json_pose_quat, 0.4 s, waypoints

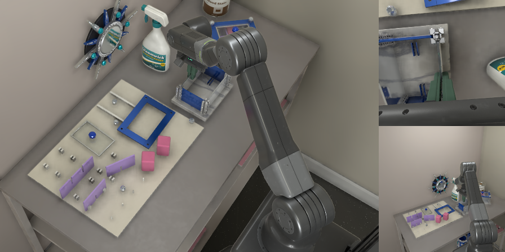R 620 -343 79, 0 0 -100, 100 3 0, 2. Base. Camera 78 642 1445, 26 -49 -83, -82 -57 8
{"arm": {"position": [0.620, -0.343, 0.079], "rotation": [0.002, 0.696, 0.718, 0.001], "gripper": 0.002}, "base": [0.000, 0.000, 0.000]}

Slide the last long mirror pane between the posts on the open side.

{"arm": {"position": [0.621, -0.343, 0.078], "gripper": 0.015}}
